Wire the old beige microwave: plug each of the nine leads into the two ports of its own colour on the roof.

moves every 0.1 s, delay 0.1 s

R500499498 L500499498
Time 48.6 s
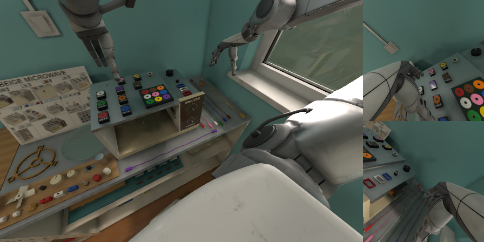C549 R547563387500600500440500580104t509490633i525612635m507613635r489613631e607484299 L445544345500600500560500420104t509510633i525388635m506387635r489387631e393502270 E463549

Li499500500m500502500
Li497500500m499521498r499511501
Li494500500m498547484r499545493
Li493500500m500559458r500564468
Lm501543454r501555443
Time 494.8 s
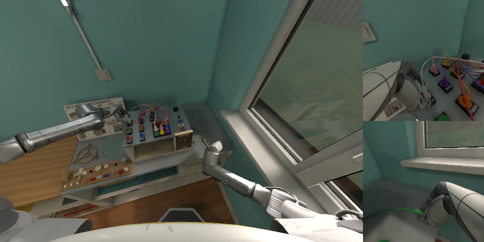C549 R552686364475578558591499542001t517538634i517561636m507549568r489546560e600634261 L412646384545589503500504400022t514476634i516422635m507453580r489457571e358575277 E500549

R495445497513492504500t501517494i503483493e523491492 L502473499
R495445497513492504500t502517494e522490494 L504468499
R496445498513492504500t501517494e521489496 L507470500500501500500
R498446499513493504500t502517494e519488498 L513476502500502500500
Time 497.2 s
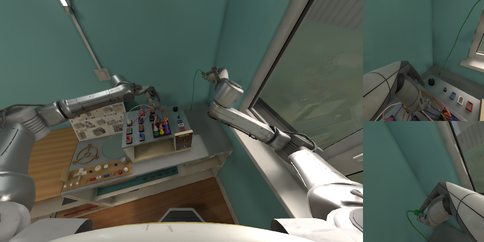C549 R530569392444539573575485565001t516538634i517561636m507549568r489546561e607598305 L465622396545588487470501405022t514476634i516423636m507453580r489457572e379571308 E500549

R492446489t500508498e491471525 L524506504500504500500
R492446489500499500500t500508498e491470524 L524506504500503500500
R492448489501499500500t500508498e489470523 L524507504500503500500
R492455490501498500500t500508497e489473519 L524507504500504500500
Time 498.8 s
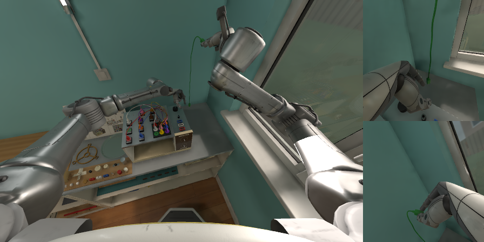C549 R525537386442539572572484567001t516538634i517561636m507549568r489546561e600579319 L504634405542587476450500413021t514476634i516423636m507453580r489457572e414578325 E500549

R499498498t499508498
Rt499507498
Rt499507498
Rt499508498
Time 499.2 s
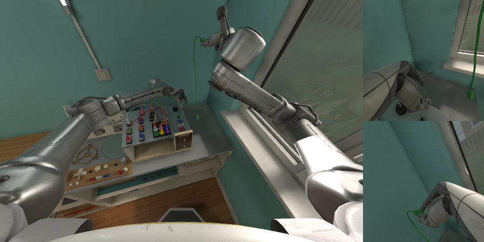C549 R525537386442539572572484567001t516537634i517561636m507549568r489546561e600579319 L504634405542587476450500413021t514476634i516423636m507453580r489457572e415578326 E500549

Rt499508498
Rt499508498
Rt499508498 L499499498
Rt499508498
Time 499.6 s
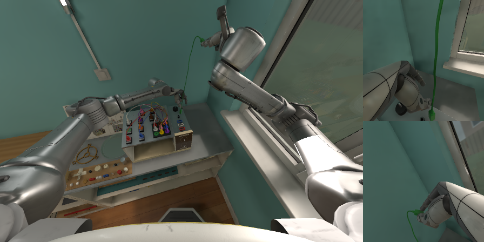C549 R525537386442539572572484567001t516538634i517561636m507549568r489546561e600579319 L504634405542587476450500413021t514476634i516423636m507453580r489457572e415578326 E500549

Rt499508498
Rt499508498 L499498498
Rt499508498
Rt499508497
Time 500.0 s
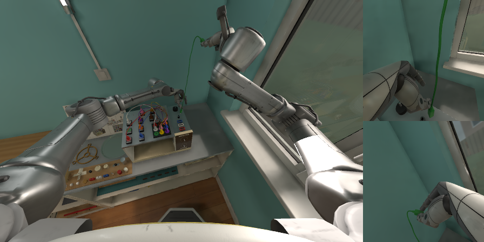C549 R525537386442539572572484567001t516538634i517561636m507549568r489546561e600579319 L504634405542587476450500413021t514476634i516423636m507453580r489457572e415578326 E500549

Rt499508497 L500499498
Rt499508498
Rt499507498
Rt499507498
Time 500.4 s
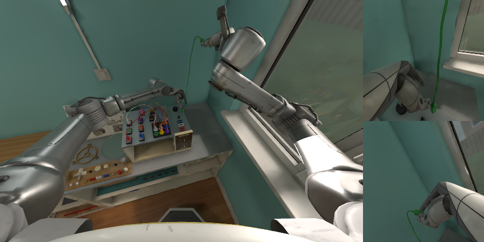C549 R525537386442539572572484567001t516537634i517561636m507549568r489546561e600579319 L504634405542587476450500413021t514476634i516423636m507453580r489457572e415578326 E500549

Rt499508498
Rt499508498
Rt499508498
Rt499508498
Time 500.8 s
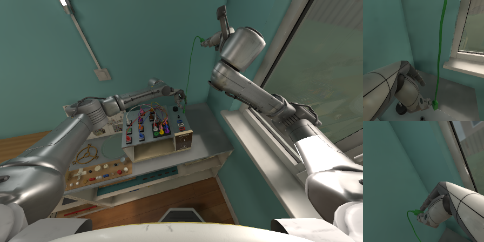C549 R525537386442539572572484567001t516538634i517561636m507549568r489546561e600579319 L504634405542587476450500413021t514476634i516423636m507453580r489457572e415578326 E500549

Rt498508498
Rt498508497
Rt498508497
Rt498508497
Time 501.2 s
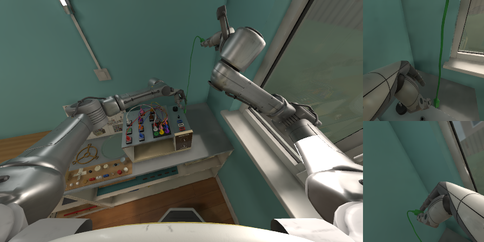C549 R525537386442539572572484567001t516538634i517561636m507549568r489546561e600579319 L504634405542587476450500413021t514476634i516423636m507453580r489457572e415578326 E500549

Rt498507498
Rt498507498
Rt498507498
Rt498508498
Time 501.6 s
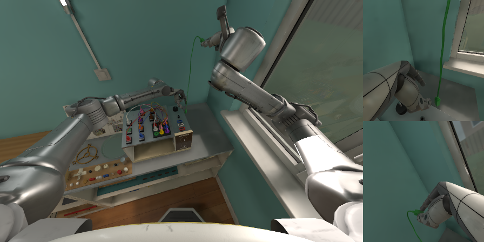C549 R525537386442539572572484567002t516537634i517561636m507549568r489546561e600579319 L504634405542587476450500413021t514476634i516423636m507453580r489457572e415578326 E500549

Rt498508498
Rt498508498
Rt498508498
Rt498508498
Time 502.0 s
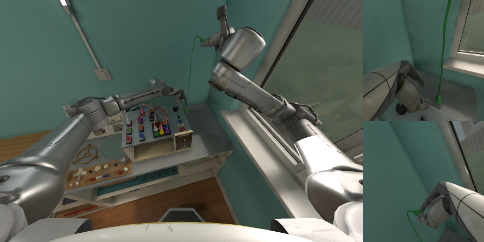C549 R525537386442539572572484567001t516537634i517561636m507549568r489546561e600579319 L504634405542587476450500413021t514476634i516423636m507453580r489457572e415578326 E500549

Rt498508498
Rt498508498
Rt498508497i502492497
Rt498508497
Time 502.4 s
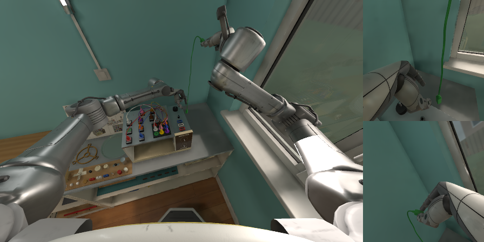C549 R525537386442539572572484567001t516538635i517561636m507549568r489546561e600579319 L504634405542587476450500413021t514476634i516423636m507453580r489457572e415578326 E500549

Rt498508497
Rt498508498
Rt498508498
Rt498508498
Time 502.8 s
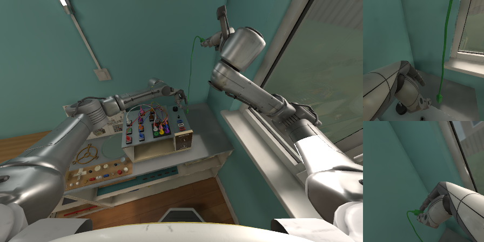C549 R525537386442539572572484567002t516537634i518561635m507549569r489546561e600579319 L504634405542587476450500413021t514476634i516423636m507453580r489457572e415578326 E500549

Rt498508498i500493498
Rt498508498
Rt498508498
Rt498508497
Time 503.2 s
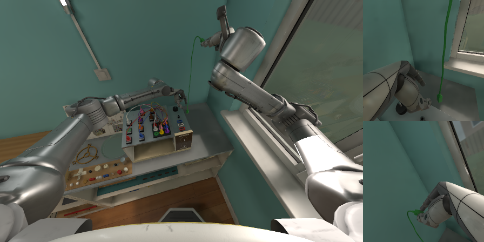C549 R525537386442539572572484567002t516537634i517561636m507549569r489546561e600579319 L504634405542587476450500413021t514476634i516423636m507453580r489457572e415578326 E500549

Rt498508497
Rt498508497
Rt498507498
Rt498507498i502492497 L502501495500499500500t501498501i500503500
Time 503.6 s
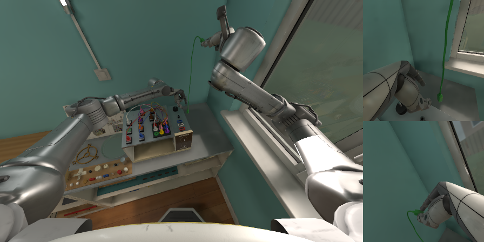C549 R525537386442539572572484567001t516538634i517561636m507549568r489546561e600579319 L504634405542587476450500413021t514476634i516423636m507453580r489457572e415578326 E500549

Rt498507498 L505505489499497500500t500497500i500505499e500501499
Rt498508498 L508508484499495501500t501487498i502514497m500500498r500499498
Rt498508498 L511510480499494501500t500498500i499501500m500500501r500499500
Rt498508498 L512509481499495500500t500493499i500506499m500500499r500500499
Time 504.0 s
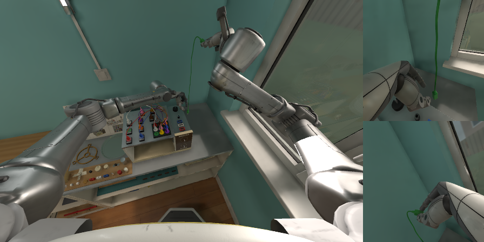C549 R525538386442539572572484567002t516537634i518561635m507549569r489546561e600580319 L507638399542588477455499410009t516468633i518433634m507453579r489456570e413581324 E500549

Rt498508498i500493498 L511504487499497500500t499505501i499493501m500500501r500500501
Rt498508498 L507500494
Rt498508498 Lr500500501
Rt498508498
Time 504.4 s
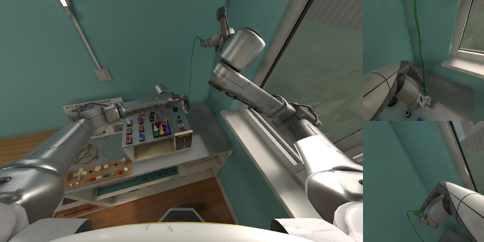C549 R525538386442539572572484567002t516537634i517561636m507549569r489546561e600580319 L511639397543588478458498409016t515472634i517426635m507453580r489456571e413583323 E500549

Rt498508497
Rt498508497
Rt498508497
Rt498507498
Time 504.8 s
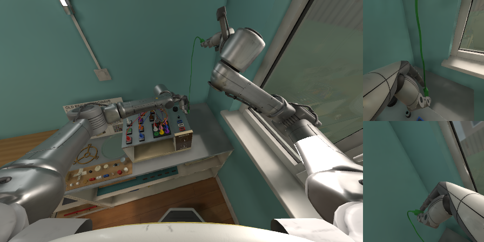C549 R525538386442539572572484567001t516538634i517561636m507549569r489546561e601580319 L511639396543587478458498409017t515472634i517426635m507453580r489456572e414583323 E500549

Rt498507498
Rt498507498 L501499499500500499500t500498500
Rt498508498 L502499499500500498500t501495500i500503500
Rt498508498 L503500499499500496500
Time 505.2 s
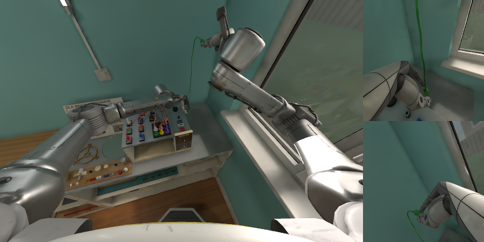C549 R525538386442539572572484567002t516537634i517561636m507549568r489546561e600580319 L511639397544587478458498409015t515471634i517426635m507453580r489456572e414583323 E500549

Rt498508498 Lt501495500
Rt498508498 Lt501496500i500503500
Rt498508498 Li500503500
Rt498508498 Lt501497500i500503500
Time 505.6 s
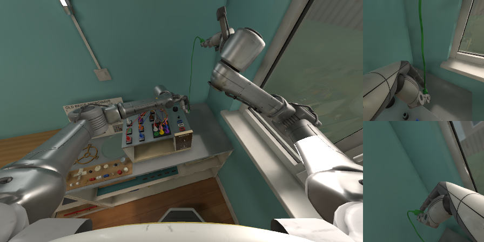C549 R525538386442539572572484567001t516537634i517561636m507549568r489546561e600580319 L512639397547585477458498409008t516465634i517430635m507453580r489456572e414584323 E500549

Rt498508498 L500499498t501497500i500503500
Rt498508497 Lt501497500i500503500
Rt498508497 Lt501497500i500504500
Rt498507497 Lt501497500i500504500
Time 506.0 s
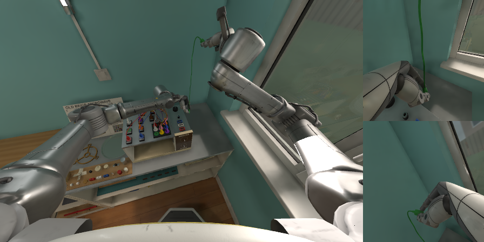C549 R525538386442539572572484567001t516538634i517561636m507549568r489546561e600580319 L512639397547585477458498409002t517462634i517433635m507453580r489456572e414584323 E500549

Rt498507498i502492497 Li500504500
Rt498507498 Lt500501500i500501500
Rt497508498 Lt501490497i502510497m500500499r500500498
Rt498508498 Lt502478491i504521491m500500497r500500497
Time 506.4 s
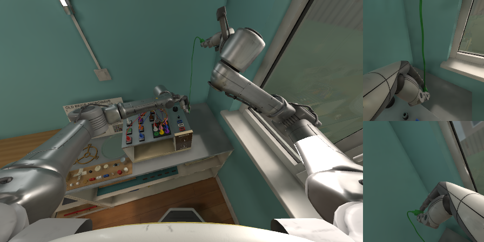C549 R525538386442539572572484567002t516537634i518561635m507549569r489546561e600580319 L512639397547585477458498409000t517461634i517436635m507453580r489456571e414584323 E500549

Rt498509498 Lt503470487i505528487m500500496r500500497
Rt498508498i500493498 Lt503472487r500500497
Rt498508498 Lt503472487m500500497r500500497
Rt498508498 Lt503472487m500500497r500500497
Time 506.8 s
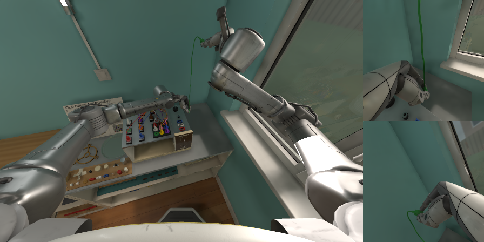C549 R525538386442539572572484567002t516537634i517561635m507549569r489546561e600580319 L512639397547585477458498409000t517459633i518437635m507453576r489456567e414584323 E500549

Rt498508497 Lt503472487m500500497r500500497
R499500497t498508497 L499498498t503473488m500500497r500499497
R499505494500501501500t498508497 L496497496t503473488m500500497r500499497
R498513490t498508498 L492494492t503472487m500500497r500499497
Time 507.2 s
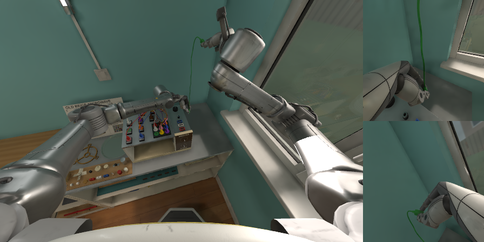C549 R525539385442539572573484567001t516537634i517561636m507549568r489546561e600581319 L511639396547585477458498409000t517459633i518437635m507453572r489455563e413584323 E500549

R495524482500502502500t498508498 L484490488t503472487m500500497
R494534475501504503500t498508498e496529488 L478487485501501500500t503472487m500499497r500499498
R492540471501505504500t498509498i502491497e496534485 L474485482501502500500t503473487
R492543470500504505500t498510497i502489496e494536482 L473484480500502501500t503473487m500499499r500498499
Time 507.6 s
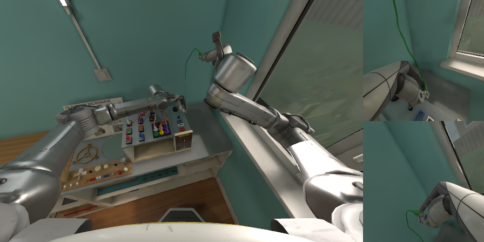C549 R523552376444535575576487563001t516537634i517561636m507549568r489546561e599592314 L503634391546586477457499410000t517459633i518437635m507452568r489454561e403582319 E500549

R493544470500504505500t498512496i502488495r500500499e493537479 L473483480500502501500t503473488
R493545471500504504500t498514495i502486495m500500499e492539476 L473484481500502500500t503473488
R493544471500504504500t498516494i502485494e482550467 L474486482500502500500t503473488
R493545470500504504500t499517494i503484494e472562454 L473488481500502500500t503473488
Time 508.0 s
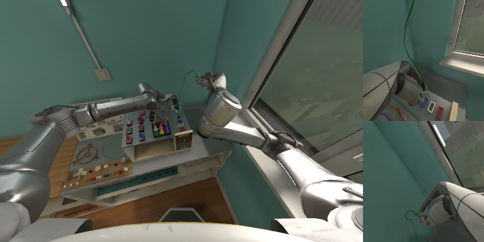C549 R520570365446531578581492559001t516538634i517561635m507549568r489546560e594610303 L492628383545586477455500411000t517458633i518437635m507452568r489453560e390578314 E500549

R493545470500505504500t499517494e470561445 L473492481500502500500t503473488
R493544470501505504500t499517494e480547447 L474497481500502500500t503473488
R493544471501505504500t499517494e492532454 L475500481500502501500t503473488
R493544473499504504500t499516494e492528452 L475502482500502501500t503473488
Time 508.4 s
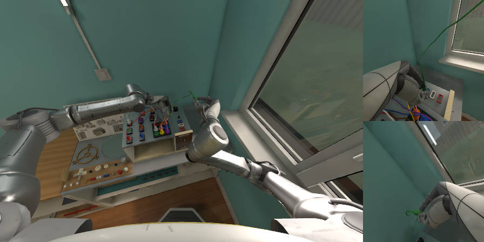C549 R518589353450528582585496553000t517538634i519561635m507549568r489546560e586630282 L480627376544587477453500412000t517459633i518437635m507452568r489453560e379575307 E500549

R490545480497503502500t499516494e487525454 L475503483t503473488
R487545487495502499500t498511497i501489496e487518466 L475503482500502500500t504473488
R482545495492501497500t498507498i500493497e488511482 L476502482t504473488
R480545500490500495500t498508498i500492497e487506493 L478502484500501501500t504473488
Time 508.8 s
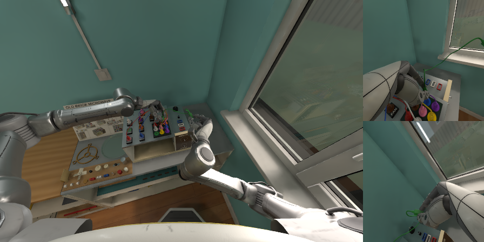C549 R512609347453534582587500550001t516537634i518561635m507549568r489546560e580639267 L469628369543587476451501413000t517459633i518437635m507452568r489453560e370572299 E500549

R480544502490500494500t498509497e486504497 L484502488500501501500t504473488
R483540502490500495500t498511497i501490497e485503498 L490501492t504473488
R487530501492499496500t499513496i502489496e488502499 L496500495t504473488
R492519500495499497500t499514495i503487495e492501501 Lt504473488
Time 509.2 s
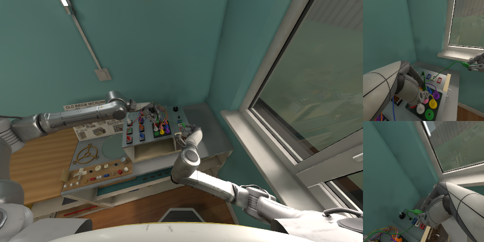C549 R504626348456548576587500550001t516538634i517561635m507549568r489546560e575640266 L464629366542587476450501413000t517459633i518437635m507452568r489453560e367570295 E500549

R497509499t498512497i502488496 Lt504473488
R500502499499500500500t498507498i501493498 Lt504473488
Rt498507498i500493498 Lt504473488
Rt498508498m500500501 Lt504473488
